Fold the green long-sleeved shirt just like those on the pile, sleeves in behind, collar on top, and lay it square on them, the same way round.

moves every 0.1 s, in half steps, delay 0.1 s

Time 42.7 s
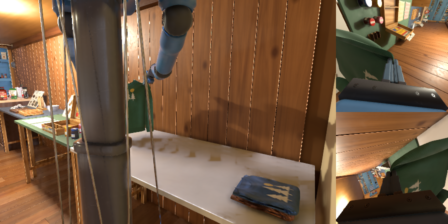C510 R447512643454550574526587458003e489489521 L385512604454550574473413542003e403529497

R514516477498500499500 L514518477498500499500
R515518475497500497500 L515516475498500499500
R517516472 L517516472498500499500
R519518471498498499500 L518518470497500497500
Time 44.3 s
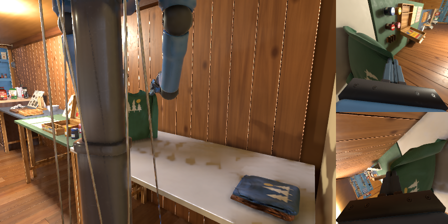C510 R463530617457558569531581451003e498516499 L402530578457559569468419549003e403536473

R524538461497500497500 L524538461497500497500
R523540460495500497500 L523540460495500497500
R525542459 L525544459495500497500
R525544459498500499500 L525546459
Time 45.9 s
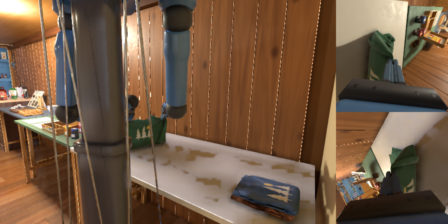C510 R485572581461568562536574443003e505534464 L424572543461568562463426557003e388536452

R519542467 L519542467
R520540469497500497500 L518540470497500497500
R519538471497500497500 L519536471495500497500
R517532474497500497500 L517532472495500497500
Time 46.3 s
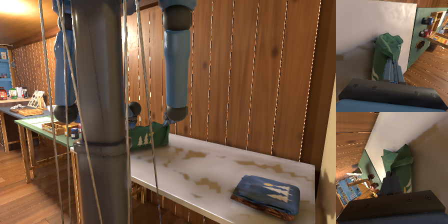C510 R490581573462570561537571441003e506535458 L429581535462570561462428558003e387536452

R514530477495500497500 L514530477495500497500
R513526480 L513528480
R510520484498500499500 L510520484497500497500
R509518487497500497500 L509516487497500497500
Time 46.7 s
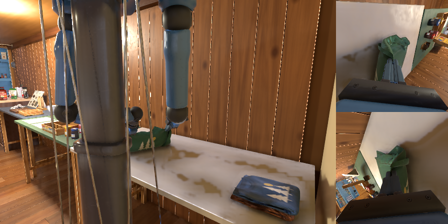C510 R493588568463572559538569439003e506536455 L432588530463572559461430560003e387536453

R505512490495500497500 L505512490495500497500
R504506493 L502508493
R501502498498500499500 L501502498498500499500
hold
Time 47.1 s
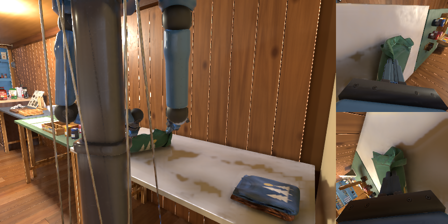C510 R495591566464574557539567437003e506536454 L433591528464574557460433562003e387536454

hold
hold
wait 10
B498498500
B491493500
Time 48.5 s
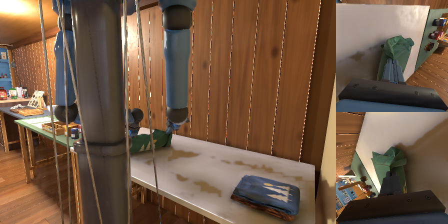C510 R495591566464574557539567437003e506536454 L434591528464574556460433563003e387536454

B483485500
B475478500
B470474500
B467472500
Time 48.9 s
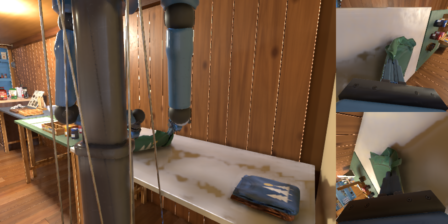C510 R499592560465575556540566436003e510536447 L437592521465575556460434563003e391536446

B469473501
B474477501
B481484500
R496504507 B490492500
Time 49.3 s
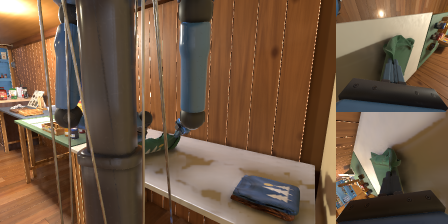C510 R509591542464574557539567437003e520536431 L448591504464574557460433562003e401536431

hold
hold
hold
hold
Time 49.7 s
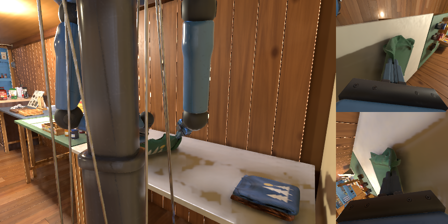C510 R510591540464574557539567437003e521536429 L449591502464574556460433563003e402536428

hold
hold
hold
hold
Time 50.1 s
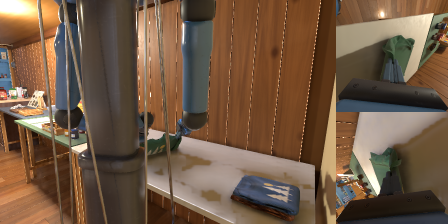C510 R510591540464574556539567437003e521536429 L449591502464574556460433563003e402536428

hold
hold
hold
hold
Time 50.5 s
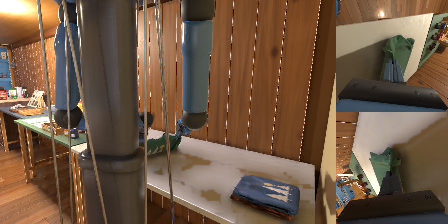C510 R510591541464574556540567437003e521536429 L449591502464574556460433563003e402536428

hold
R498500501 L498498501 B499500499
R492500507500498500500 L493500504500498500500 B498499497
R485498513 L489500505 B497498494
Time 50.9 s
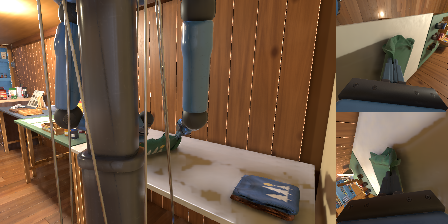C510 R510591540464574557539567437003e521536429 L449591502464574556460433563003e402536428

R479498515500496500500 L485500507500496500500 B496498490
R476500518500494500500 L481498508500494500500 B494498487
R471498522500494500500 L478498509500494500500 B492497486
R465498526500494500500 L475498513500494500500 B491497484
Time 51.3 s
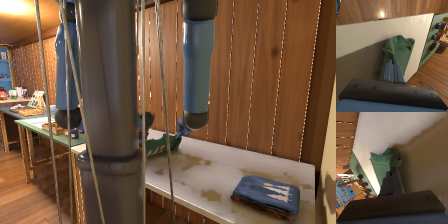C510 R510591541464574556539567437003e522535429 L449591502464574556460433563003e403536427

R460498531500492500500 L471498514500492500500 B491497482
R458500532500492500500 L469500515500492500500 B491497480
R455500534500492500500 L468500516500492500500 B490496479
R454498535500492500500 L466498518500490500500 B489496478
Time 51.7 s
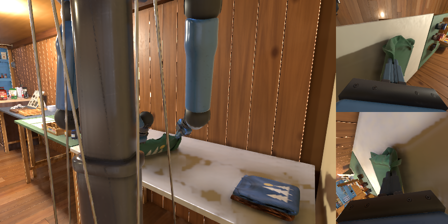C510 R510591541464574556539567437003e524534429 L449591502464575556460433563003e405535424

R454498536500490500500 L466498516500490500500 B489496477
R456498534500490500500 L465500515500492500500 B489496478
R456498533500492500500 L465500516503492501500 B489495479
R456498534500492500500 L467500515501492502500 B490496479
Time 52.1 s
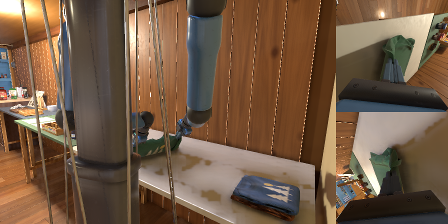C510 R510592541464574556539567437003e525530430 L449591502464575556460434563003e407535421

R460498531500492500500 L470500515500492500500 B491497480
R464500530499494498500 L472498516500492500500 B491497482
R467500527499494498500 L475500513500494500500 B492497485
R472498520500494500500 L480500509500494500500 B494497487
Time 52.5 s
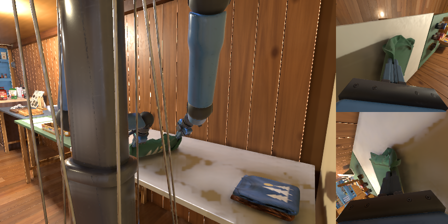C510 R510591540464575556539567437003e526526430 L449591502464574556460433563003e410535418

R478498515 L483498507 B495498489
R486500512500498500500 L490498506500498500500 B496498492
R492500510 L493500504500498500500 B497499495
R495500503500498500500
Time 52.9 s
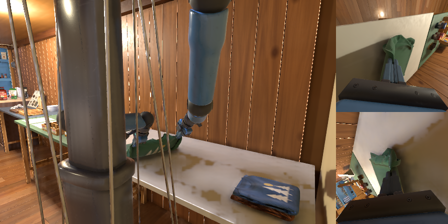C510 R511591540464574557539567437003e526524431 L449591502464574557460433563003e411535416

hold
hold
hold
hold
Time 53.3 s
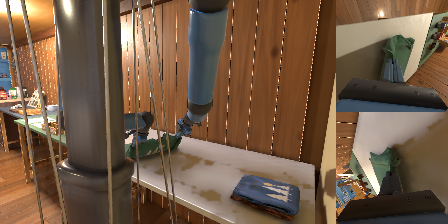C510 R510591540464574556539567437003e526523431 L449591502464574557460433563003e411535416

hold
R501500497 L501500497
R502504496 L502504496
R506508494499498498500 L508508493499498498500
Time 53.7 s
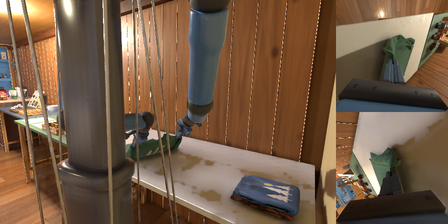C510 R511591540464574556539567437003e526523431 L450591502464574557460433563003e411535416

R509510492 L510510489
R511512491 L512514486
R513516487500498500500 L514516485498498501500
R517520485 L517518482
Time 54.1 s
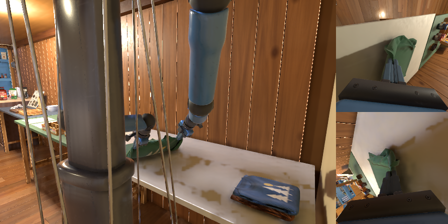C510 R512594539464575556540566437003e527524430 L451594500464575556459433562003e411535417

R519522484499498498500 L519520481499498498500
R517522482 L521522480
R517522482 L522524478
R519524481500498500500 L521526476497498499500
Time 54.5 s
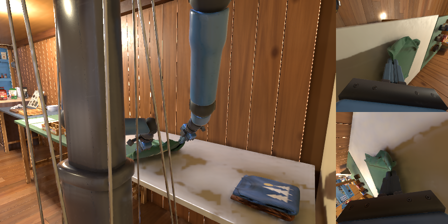C510 R516598535464575555542566437003e528524429 L456598496463575555458434562003e413536420

R519526481 L523526477
R520526483497498499500 L523526477
R522526482 L523526477499498498500
R520524483 L523524477
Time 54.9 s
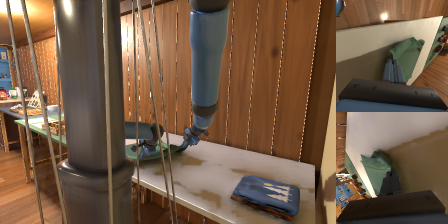C510 R520604531463576554542566437003e530524429 L461604491463575554458434562003e415536422

R519524481499498498500 L523524477
R519522481 L520522479
R516520484 L518520480497498499500
R514518485 L517520482
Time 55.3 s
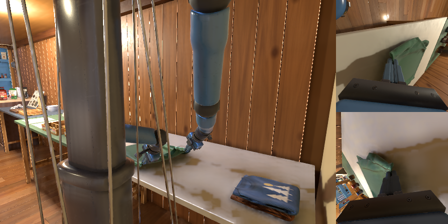C510 R525610527463576553543565438003e532524429 L466610486463576554457434562003e418537425

R515516486499498498500 L516518484
R512516488 L512514486499498498500
R509512492 L510512489
R506508494499498498500 L507508491
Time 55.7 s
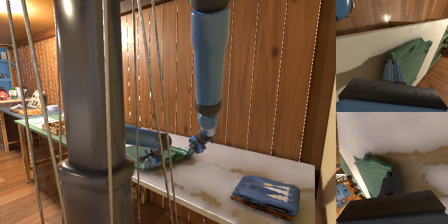C510 R528614524463576553544565438003e534524429 L469614482462576553456435562003e422537426

R505504497 L506504494500498500500
hold
hold
hold
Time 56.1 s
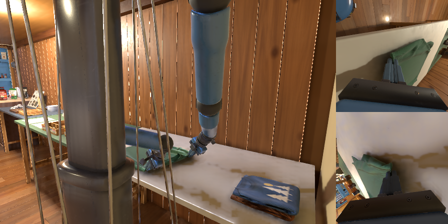C510 R529615523463577552545564438003e535523430 L470615481462576552455435562003e424537427

hold
hold
hold
R499500498500500500510 L500500500499500498510
